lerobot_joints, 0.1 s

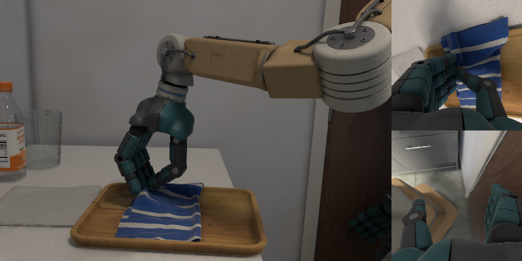R joints -23 8 65 80 -34 -15, 230 -226 621, 51 41 -75, 61 -80 -3, 156, tips 0 -96 181, 43 93 184, 14 93 184, -14 93 184, -43 93 184. L joints 2 58 93 50 -81 33, 448 579 969, 22 11 -97, -85 -47 -24, 0, tips 0 10 177, 43 -11 182, 14 -11 182, -14 -11 182, -43 -11 182. Torso joints 672. Camera -154 1108 1245, 65 -73 -21, -74 -67 3
{"right_j1.pos": -23.5, "right_j2.pos": 7.9, "right_j3.pos": 64.7, "right_j4.pos": 80.4, "right_j5.pos": -34.3, "right_j6.pos": -15.2, "right_grip.pos": 100, "right_thumb_x.pos": 0.0, "right_thumb_y.pos": -95.8, "right_thumb_z.pos": 180.6, "right_index_x.pos": 42.7, "right_index_y.pos": 92.9, "right_index_z.pos": 183.7, "right_middle_x.pos": 14.2, "right_middle_y.pos": 92.9, "right_middle_z.pos": 183.7, "right_ring_x.pos": -14.2, "right_ring_y.pos": 92.9, "right_ring_z.pos": 183.7, "right_little_x.pos": -42.7, "right_little_y.pos": 92.9, "right_little_z.pos": 183.7, "left_j1.pos": 1.9, "left_j2.pos": 57.5, "left_j3.pos": 93.3, "left_j4.pos": 50.5, "left_j5.pos": -81.4, "left_j6.pos": 32.6, "left_grip.pos": 0, "left_thumb_x.pos": 0.0, "left_thumb_y.pos": 9.9, "left_thumb_z.pos": 177.3, "left_index_x.pos": 42.7, "left_index_y.pos": -11.2, "left_index_z.pos": 182.4, "left_middle_x.pos": 14.2, "left_middle_y.pos": -11.2, "left_middle_z.pos": 182.4, "left_ring_x.pos": -14.2, "left_ring_y.pos": -11.2, "left_ring_z.pos": 182.4, "left_little_x.pos": -42.7, "left_little_y.pos": -11.2, "left_little_z.pos": 182.4, "t1.pos": 671.7}

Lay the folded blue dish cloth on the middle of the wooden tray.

{"right_j1.pos": -23.5, "right_j2.pos": 7.9, "right_j3.pos": 64.7, "right_j4.pos": 80.3, "right_j5.pos": -34.3, "right_j6.pos": -15.2, "right_grip.pos": 100, "right_thumb_x.pos": 0.0, "right_thumb_y.pos": -95.8, "right_thumb_z.pos": 180.6, "right_index_x.pos": 42.7, "right_index_y.pos": 92.8, "right_index_z.pos": 183.7, "right_middle_x.pos": 14.2, "right_middle_y.pos": 92.8, "right_middle_z.pos": 183.7, "right_ring_x.pos": -14.2, "right_ring_y.pos": 92.8, "right_ring_z.pos": 183.7, "right_little_x.pos": -42.7, "right_little_y.pos": 92.8, "right_little_z.pos": 183.7, "left_j1.pos": 2.1, "left_j2.pos": 57.3, "left_j3.pos": 92.4, "left_j4.pos": 50.4, "left_j5.pos": -80.9, "left_j6.pos": 31.9, "left_grip.pos": 0, "left_thumb_x.pos": 0.0, "left_thumb_y.pos": 7.4, "left_thumb_z.pos": 176.0, "left_index_x.pos": 42.7, "left_index_y.pos": -9.9, "left_index_z.pos": 182.2, "left_middle_x.pos": 14.2, "left_middle_y.pos": -9.9, "left_middle_z.pos": 182.2, "left_ring_x.pos": -14.2, "left_ring_y.pos": -9.9, "left_ring_z.pos": 182.2, "left_little_x.pos": -42.7, "left_little_y.pos": -9.9, "left_little_z.pos": 182.2, "t1.pos": 671.7}
